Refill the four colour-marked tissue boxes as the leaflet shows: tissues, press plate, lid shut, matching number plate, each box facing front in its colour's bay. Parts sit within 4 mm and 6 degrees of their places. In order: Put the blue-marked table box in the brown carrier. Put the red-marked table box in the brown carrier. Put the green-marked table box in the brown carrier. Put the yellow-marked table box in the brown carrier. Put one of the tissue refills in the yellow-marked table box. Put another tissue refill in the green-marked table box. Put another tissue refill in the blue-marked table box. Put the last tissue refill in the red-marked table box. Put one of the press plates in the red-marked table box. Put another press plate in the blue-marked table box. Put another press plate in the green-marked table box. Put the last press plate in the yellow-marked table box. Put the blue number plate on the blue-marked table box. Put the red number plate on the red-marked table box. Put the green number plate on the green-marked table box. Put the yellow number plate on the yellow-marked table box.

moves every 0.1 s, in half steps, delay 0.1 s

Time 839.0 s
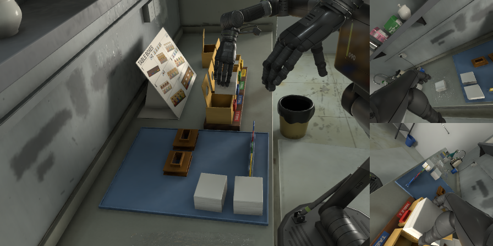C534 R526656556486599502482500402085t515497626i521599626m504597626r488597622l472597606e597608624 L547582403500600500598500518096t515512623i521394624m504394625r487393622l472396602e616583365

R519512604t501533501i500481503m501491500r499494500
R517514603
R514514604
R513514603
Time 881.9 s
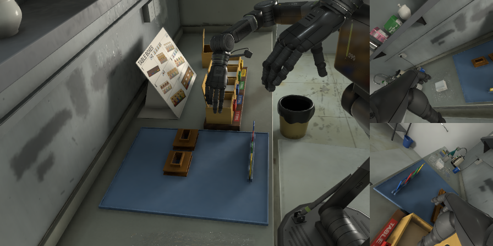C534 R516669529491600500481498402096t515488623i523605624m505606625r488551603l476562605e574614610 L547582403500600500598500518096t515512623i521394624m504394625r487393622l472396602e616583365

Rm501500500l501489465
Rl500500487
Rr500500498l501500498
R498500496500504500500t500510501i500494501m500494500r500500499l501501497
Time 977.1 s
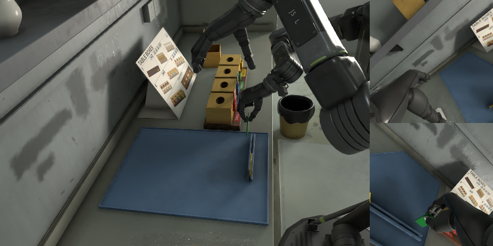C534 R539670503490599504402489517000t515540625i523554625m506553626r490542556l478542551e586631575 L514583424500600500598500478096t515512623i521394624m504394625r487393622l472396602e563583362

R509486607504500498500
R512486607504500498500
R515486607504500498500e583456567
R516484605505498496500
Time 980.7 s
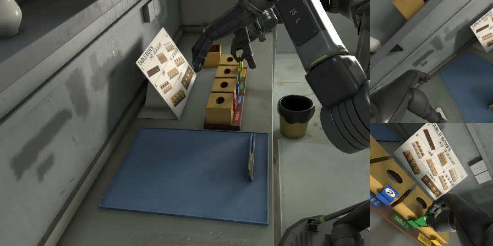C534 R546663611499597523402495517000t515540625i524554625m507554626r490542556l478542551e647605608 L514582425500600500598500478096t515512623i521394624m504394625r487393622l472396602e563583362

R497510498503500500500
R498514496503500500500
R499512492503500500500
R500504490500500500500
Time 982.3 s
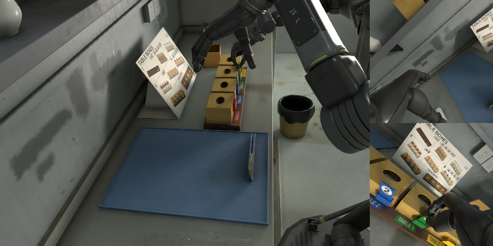C534 R546671615495600503402495519000t515540625i524554625m507554626r490542556l478542551e648606608 L514582424500600500598500478096t515512623i521394624m504394625r487393622l472396602e563583362

Rt501512496i498494498m499493497
Rt500504499i499498499m500497499
Rt500499500i500501500m500501500
Rt500499500m500501500
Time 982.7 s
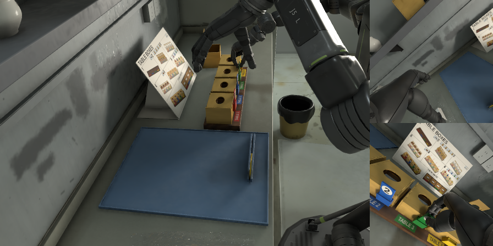C534 R546671615495600503402495519000t515539625i524555625m507554627r490542556l478542551e648606608 L514582424500600500598500478096t515512623i521394624m504394625r487393622l472396602e563583362

Rt500499500i500502500m500502500
Rt500498500i500502500m500502500
Rt500495499i500505500m500507499r500499501l500499501
Rm499505499r500499504
Rl500498503
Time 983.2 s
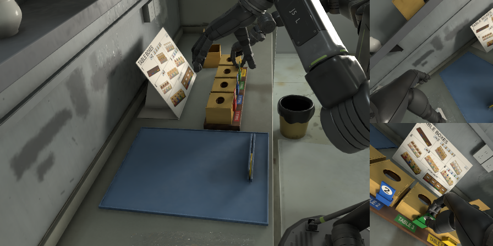C534 R546671615495600503402495519007t515536625i524558625m507558626r490542557l478542551e648606608 L514582425500600500598500478096t515512623i521394624m504394625r487393622l472396602e563583362

Rr500499507l501498506
Rl501499504
Rr500499504l500500503
Rl500500502
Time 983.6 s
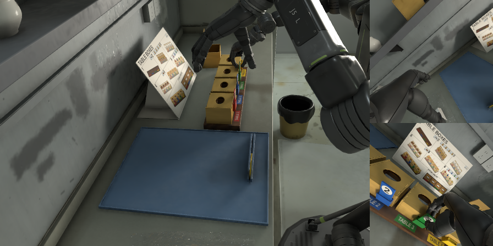C534 R546671615495600503402495519013t515533624i524561625m506561626r490540564l479540557e648606608 L514582425500600500598500478096t515512623i521394624m504394625r487393622l472396602e563583362

Rr500500501
hold
R501498498l501500501
R501480498
R500464497t500498500i500501500m500501499
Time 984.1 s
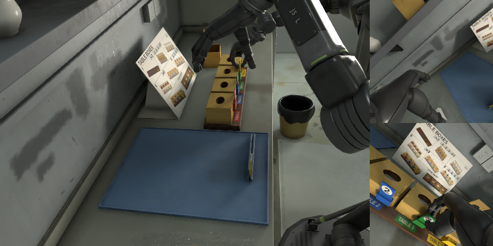C534 R546671615495600503402495519013t515533624i524561625m506561626r490540566l479540559e648606608 L514582425500600500598500478096t515512623i521394624m504394625r487393622l472396602e563583362

R498462486
R497468470i500501500m500501500
R492478443
R488488417
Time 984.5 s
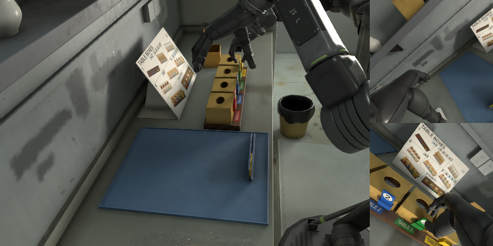C534 R545664612495600503402494519016t515531624i524562625m506562625r490540566l479540559e649604608 L514582425500600500598500478096t515512623i521394624m504394625r487393622l472396602e563583362

R485492401
R486492396
R484494395499500502500
R484494395e452508498
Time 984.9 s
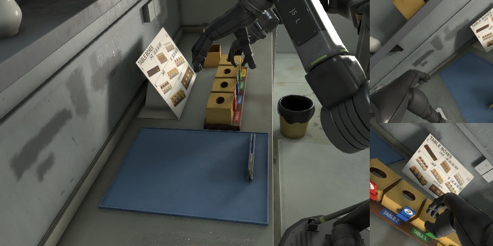C534 R543661592495600503402494519016t515531624i524562625m506562625r490540566l479540559e645606608 L514582424500600500598500478096t515512623i521394624m504394625r487393622l472396602e563583362

R484494395e442508495
R487494395
R487498395
R486498396
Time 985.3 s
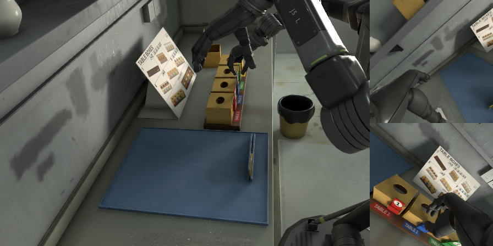C534 R540659569494600502402494519016t515531624i524562625m506562625r490540566l479540559e633609607 L514582424500600500598500478096t515512623i521394624m504394625r487393622l472396602e563583362

R486500396499500502500
R490502394e415520468
R493506394e412516464
R493510397500500503500
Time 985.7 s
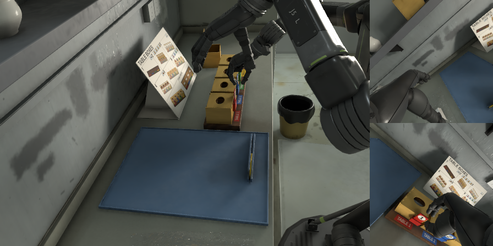C534 R537659546493600502402493519016t515531624i524562625m506562625r490540566l479540559e615614602 L514582424500600500598500478096t515512623i521394624m504394625r487393622l472396602e563583362

R496514396
R500518397
R500518397500500503500e419524432
R500518397e423522425
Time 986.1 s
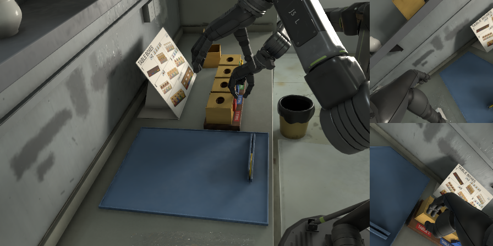C534 R536661523492600502402492519016t515531624i524562625m506562625r490540566l479540559e597620590 L514582424500600500598500478096t515512623i521394624m504394625r487393622l472396602e563583362

R502518398e429524417
R502520398e437526413
R501518395499500502500e442524409
R502516398e449520407
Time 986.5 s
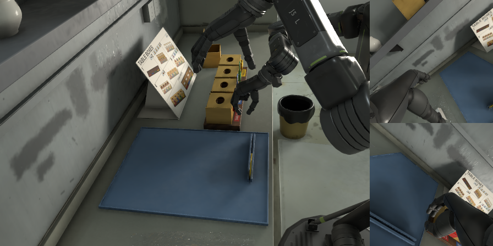C534 R536665500491600502402491519016t515531624i524562625m506562625r490540566l479540559e581625572 L514582424500600500598500478096t515512623i521394624m504394625r487393622l472396602e563583362

R502518398e455518401
R500516397e463514400
R499514401e472512401
R499514406500500503500e480510404
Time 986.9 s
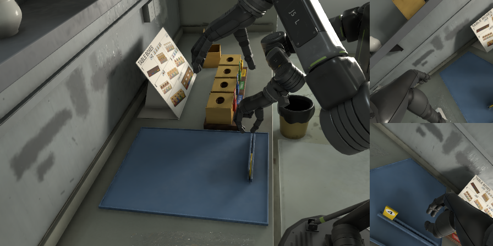C534 R536669477491600502402490519016t515531624i524562625m506562625r490540566l479540559e572629551 L514582424500600500598500478096t515512623i521394624m504394625r487393622l472396602e563583362

R500512421e486506421
R502508442
R502508467
R502504484
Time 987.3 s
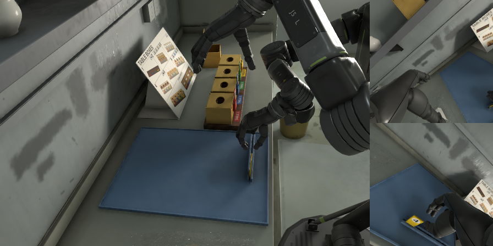C534 R535671460490599503403489520016t515531624i524562625m506562625r490540566l479540559e569631533 L514583424500600500598500478096t515512623i521394624m504394625r487393622l472396602e562583362

R501502496
hold
R502502501
hold
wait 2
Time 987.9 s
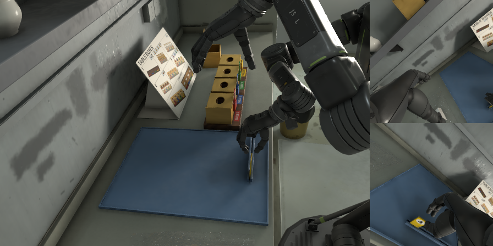C534 R535671457490599502403489520016t515531624i524562625m506562625r490540566l479540559e569631531 L514582424500600500598500478096t515512623i521394624m504394625r487393622l472396602e562583362

R502500504
R504500505
R502502504
hold
hold
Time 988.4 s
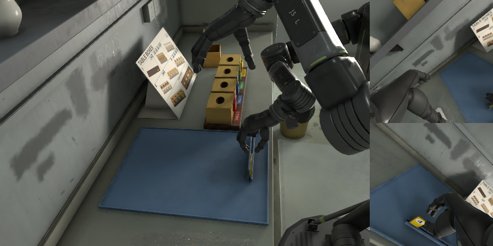C534 R536671458490599502403489519016t515531624i524562625m506562625r490540566l479540559e569632531 L514582424500600500598500478096t515512623i521394624m504394625r487393622l472396602e562583362

hold
R500516497500498500500
R499532492499496502500
R499540494
R501538498
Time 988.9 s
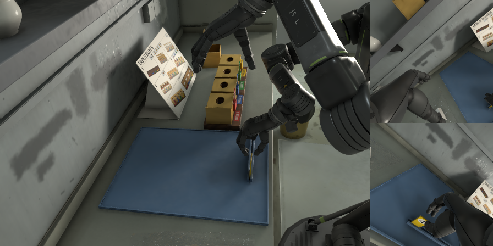C534 R535675457489599502402489518016t515531624i524562625m506562625r490540566l479540559e570633531 L514582424500600500598500478096t515512623i521394624m504394625r487393622l472396602e562583362

R502528501500500500500
R502516501
hold
hold
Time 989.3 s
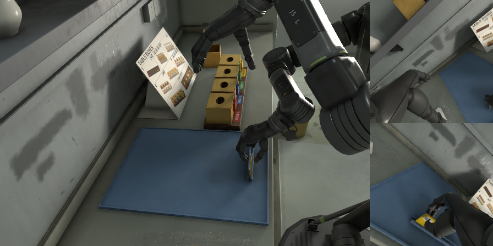C534 R535681456489599502402489518016t515531624i524562625m506562625r490540566l479540559e571636531 L514582424500600500598500478096t515512623i521394624m504394625r487393622l472396602e562583362

Rt500502500i500497500m500497500
Rt500504500i500495500m500495500
Rt500504500i500495500m500495500
Rt500504500i500494500m500495500
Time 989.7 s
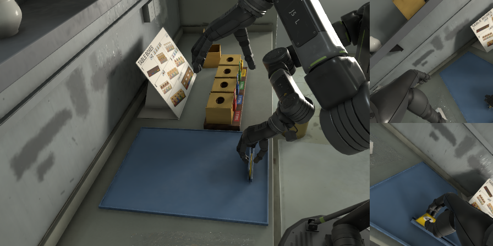C534 R535681456489599502402489518012t515533624i524559626m506560625r490540566l479540559e571636531 L514582424500600500598500478096t515512623i521394624m504394625r487393622l472396602e562583362

Rt500504500i500494500m500495500
R502502501t500504500i500494500m500495500
Rt500504500m500495499
Rt500505498i499497498m500498498
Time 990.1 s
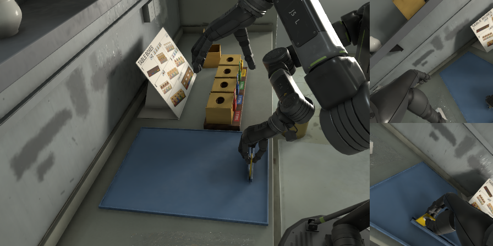C534 R535681456489599502402489518002t515537624i524553626m507554626r490540566l479540559e571636531 L514582424500600500598500478096t515512623i521394624m504394625r487393622l472396602e562583362

Rt501511496i498494497m499496497r500500497l500500498
Rt502516493i498493496m499494496
R502500501t502514495i498492497m499494497r500500497l500500497
R503486502t502514495i498491497m499493497r500500497e493484500
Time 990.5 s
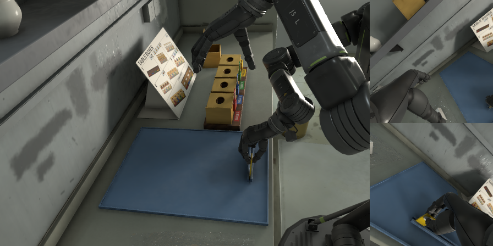C534 R535681456489599502402489518000t515538624i524553625m506553625r490540564l479540558e571636531 L514582424500600500598500478096t515512623i521394624m504394625r487393622l472396602e562583362

R503472502l501500498
R502474501r500500497l501501498
R502484501
R502492501t502515495m500494497r499500497l500500498
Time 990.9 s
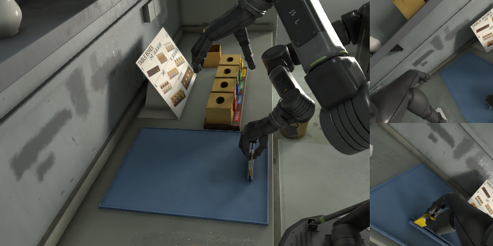C534 R535676456489599502402489518000t515538624i525552626m505552625r491540560l479540555e570633531 L514582424500600500598500478096t515512623i521394624m504394625r487393622l472396602e562583362

hold
Rr500501498l500500498
hold
R504502505
R506498522r499501499l500501499
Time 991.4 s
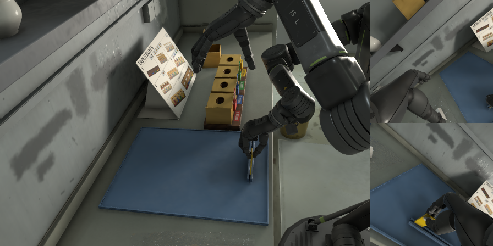C534 R535675456489599502402489518000t515538624i525552626m506553625r490541557l479540552e570633531 L514582424500600500598500478096t515512623i521394624m504394625r487393622l472396602e562583362

R507496545
R509496573
R514500594501500498500r500502499e514492587
R516500605e521486594
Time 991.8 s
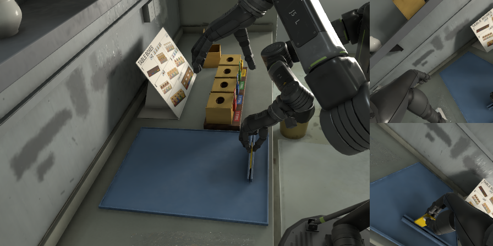C534 R536674465489599502402489518000t515538624i525552626m506553625r490542556l478541551e571633540 L514583424500600500598500478096t515512623i521394624m504394625r487393622l472396602e562583362

R516500608503500500500e530486595
R517498606503502500500e537484596
R517498606503502500500e544482596
R517498606504502498500e550478592
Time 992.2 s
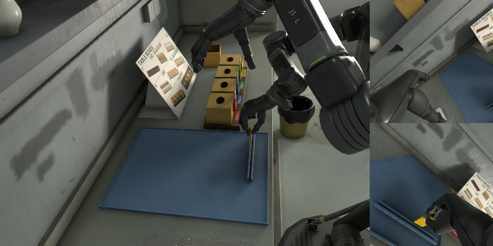C534 R539674489490599503402489518000t515538624i525552626m506553625r490543556l478541551e577630562 L514582424500600500598500478096t515512623i521394624m504394625r487393622l472396602e563583362

R518496609e560474592
R518494609503500500500e569472589
R519494607504500498500e575468584
R517494606504502498500e580466577
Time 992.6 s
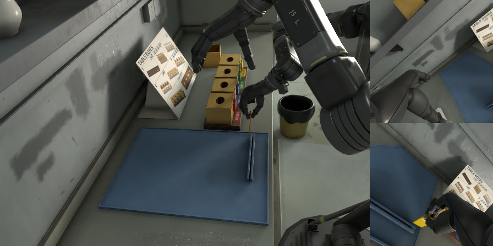C534 R542673512490599506402489518000t515538624i525552626m506553625r490543556l478541551e590625582 L514583424500600500598500478096t515512623i521394624m504394625r487393622l472396602e563583362

R517492606504502498500e586464569
R517490606504502498500e592464564
R517488606504502498500i497491496e594460555
R517488606e596462544
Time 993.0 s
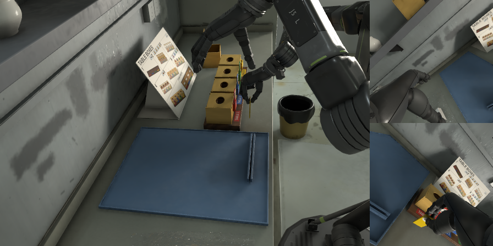C534 R546671536492599509402490519000t515538624i525552626m506553625r490543556l478541551e609618598 L514582424500600500598500478096t515512623i521394624m504394625r487393622l472396602e563583362

R516488605503502500500e596466534
R515486607506502499500e593466528
R515486607506502499500e588468519
R513486605504502498500e584472513
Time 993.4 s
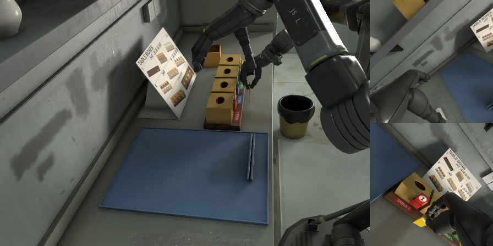C534 R549668559493599512402491520000t515538624i524551625m506553625r490543556l478541551e629610606 L514582424500600500597500478096t515512623i521394624m504394625r487393622l472396602e563583362

R511486604504502498500e576476508
R510486606506502499500e566478503
R509488607
R507490606504502498500
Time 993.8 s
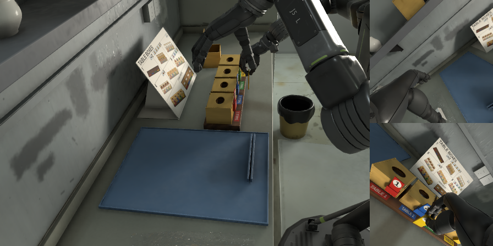C534 R551664582494599515403491521000t515538624i524551625m506553625r490543556l478541551e646605608 L514582424500600500598500478096t515512623i521394624m504394625r487393622l472396602e563583362

R507490606504502498500
R505492607506502499500
R505492607506502499500
R504496604
